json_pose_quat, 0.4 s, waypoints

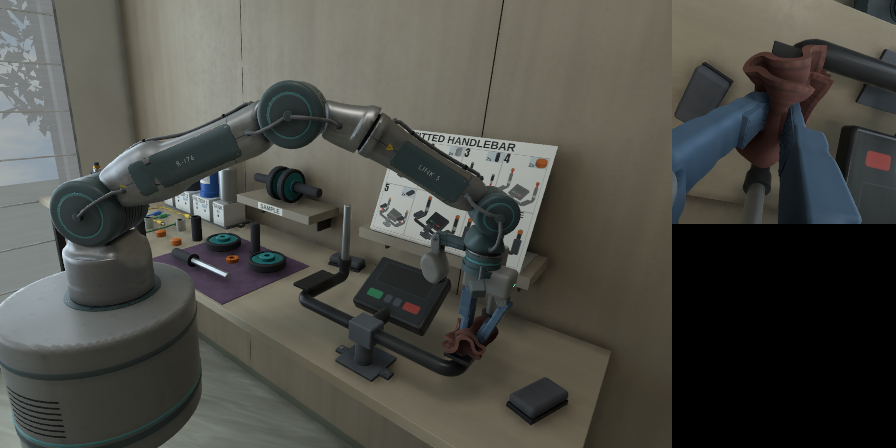R 183 -696 138, 1 1 -100, 39 92 1, 14. Base. Camera -540 -624 579, 91 26 -32, 29 -96 4
{"arm": {"position": [0.183, -0.696, 0.138], "rotation": [0.002, 0.198, 0.980, 0.006], "gripper": 0.014}, "base": [0.000, 0.000, 0.000]}

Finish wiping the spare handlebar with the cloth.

{"arm": {"position": [0.142, -0.679, 0.134], "rotation": [-0.003, 0.200, 0.980, 0.001], "gripper": 0.000}}
